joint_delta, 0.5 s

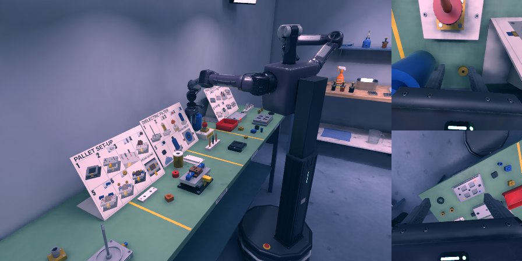R joints 15 130 3 121 -84 44 120, 333 -388 379, 0 0 -100, 0 100 0, 110. L joints 94 32 -119 59 -68 16 139, 603 295 86, 0 0 -100, -32 95 0, 48. Torso joints 836. Base. Camera -810 1290 766, 74 -54 -39, -59 -80 -2

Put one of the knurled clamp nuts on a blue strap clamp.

R502500500500499501499500 L433423455308543574424500 B500500500
